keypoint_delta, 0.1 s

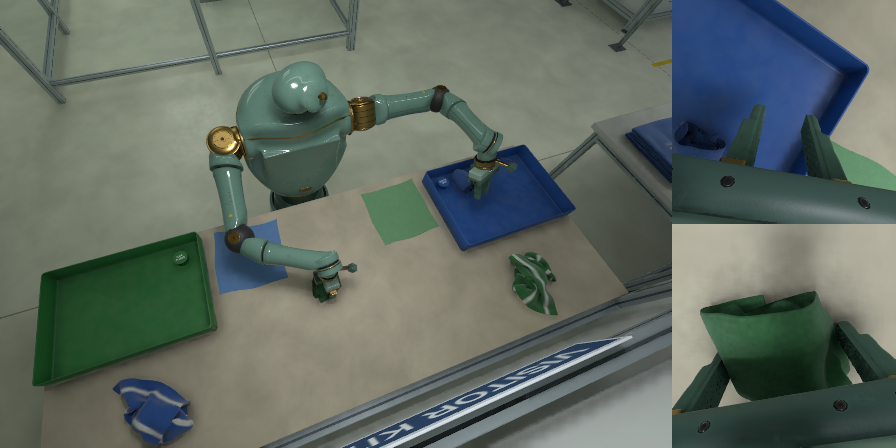R 10 1080 313, 0 100 0, 38 0 -93, 98. L 573 920 612, 26 91 -33, -77 -1 -63, 36. Base. Camera 1094, 4 89 46, 100 -4 0

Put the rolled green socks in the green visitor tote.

R501501498501499495498499504 L500500500 B500500500
